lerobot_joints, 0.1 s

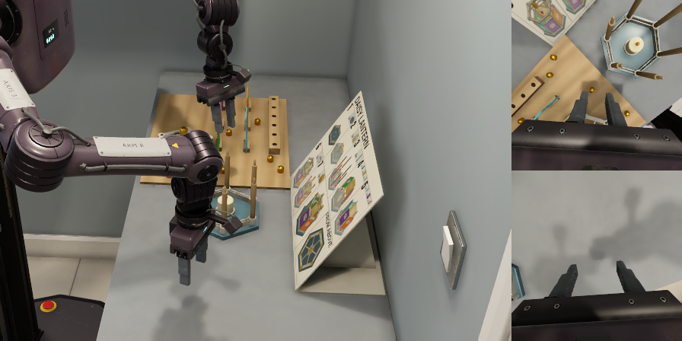R joints 65 45 -86 86 -75 -16 140, 481 -231 96, -1 0 -100, -19 -98 0, 64. L joints 82 56 -100 112 -67 -15 104, 449 209 168, 15 -8 -99, -62 -78 -3, 28. Torso joints 849. Base. Camera 768 -1345 1123, -12 82 -57, 98 18 4
{"right_j1.pos": 65.1, "right_j2.pos": 44.6, "right_j3.pos": -85.8, "right_j4.pos": 85.9, "right_j5.pos": -75.0, "right_j6.pos": -16.2, "right_j7.pos": 139.7, "right_grip.pos": 58, "left_j1.pos": 82.0, "left_j2.pos": 56.3, "left_j3.pos": -100.2, "left_j4.pos": 111.9, "left_j5.pos": -66.6, "left_j6.pos": -15.0, "left_j7.pos": 103.9, "left_grip.pos": 25, "t1.pos": 848.9, "forward.pos": 0.0, "left.pos": 0.0, "turn_left.pos": 0.0}

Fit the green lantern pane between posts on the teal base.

{"right_j1.pos": 65.1, "right_j2.pos": 44.5, "right_j3.pos": -85.8, "right_j4.pos": 85.9, "right_j5.pos": -75.0, "right_j6.pos": -16.2, "right_j7.pos": 139.7, "right_grip.pos": 58, "left_j1.pos": 82.6, "left_j2.pos": 60.2, "left_j3.pos": -101.1, "left_j4.pos": 112.0, "left_j5.pos": -67.1, "left_j6.pos": -13.0, "left_j7.pos": 92.0, "left_grip.pos": 25, "t1.pos": 848.9, "forward.pos": 0.0, "left.pos": 0.0, "turn_left.pos": 0.0}
